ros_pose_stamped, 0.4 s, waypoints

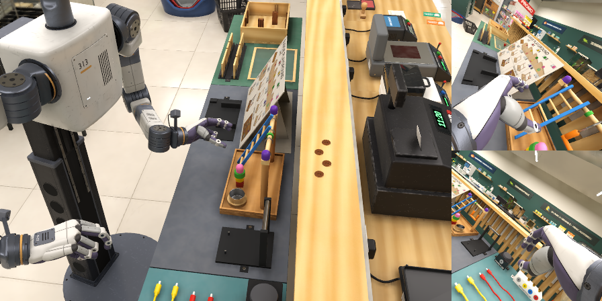R 399 -421 1113, 50 41 -76, 59 49 65, 26, tips 15 26 125, 24 67 126, 6 68 125, -10 40 66, -21 39 59. L 415 222 957, 93 21 -30, 22 -98 0, 84, tips 15 3 125, 24 -96 126, 6 -97 125, -10 -40 66, -22 -40 59. Camera 904 -878 1887, -31 70 -64, 92 39 -2
right_pose: {position: {x: 0.3989, y: -0.4208, z: 1.1132}, orientation: {x: 0.397, y: 0.851, z: 0.311, w: 0.146}}
right_gripper: {position: 0.0261}
right_thumb: {thumb_x: 0.0149, thumb_y: 0.0263, thumb_z: 0.1247}
right_index: {index_x: 0.0240, index_y: 0.0672, index_z: 0.1257}
right_middle: {middle_x: 0.0064, middle_y: 0.0676, middle_z: 0.1250}
right_ring: {ring_x: -0.0096, ring_y: 0.0403, ring_z: 0.0660}
right_little: {little_x: -0.0210, little_y: 0.0389, little_z: 0.0594}
left_pose: {position: {x: 0.4148, y: 0.2220, z: 0.9574}, orientation: {x: -0.801, y: -0.089, z: -0.589, w: 0.065}}
left_gripper: {position: 0.0843}
left_thumb: {thumb_x: 0.0148, thumb_y: 0.0029, thumb_z: 0.1246}
left_index: {index_x: 0.0236, index_y: -0.0962, index_z: 0.1256}
left_middle: {middle_x: 0.0058, middle_y: -0.0966, middle_z: 0.1255}
left_ring: {ring_x: -0.0098, ring_y: -0.0399, ring_z: 0.0656}
left_little: {little_x: -0.0217, little_y: -0.0396, little_z: 0.0591}

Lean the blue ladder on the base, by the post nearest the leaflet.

right_pose: {position: {x: 0.3989, y: -0.4205, z: 1.1133}, orientation: {x: 0.397, y: 0.851, z: 0.311, w: 0.146}}
right_thumb: {thumb_x: 0.0150, thumb_y: 0.0263, thumb_z: 0.1247}
right_middle: {middle_x: 0.0069, middle_y: 0.0679, middle_z: 0.1252}
right_ring: {ring_x: -0.0096, ring_y: 0.0403, ring_z: 0.0662}
right_little: {little_x: -0.0208, little_y: 0.0391, little_z: 0.0585}
left_pose: {position: {x: 0.3385, y: 0.2160, z: 0.9879}, orientation: {x: -0.800, y: -0.089, z: -0.590, w: 0.066}}
left_gripper: {position: 0.0845}
left_thumb: {thumb_x: 0.0155, thumb_y: 0.0031, thumb_z: 0.1245}
left_index: {index_x: 0.0237, index_y: -0.0961, index_z: 0.1257}
left_middle: {middle_x: 0.0058, middle_y: -0.0972, middle_z: 0.1254}
left_ring: {ring_x: -0.0099, ring_y: -0.0398, ring_z: 0.0656}
left_little: {little_x: -0.0215, little_y: -0.0396, little_z: 0.0588}
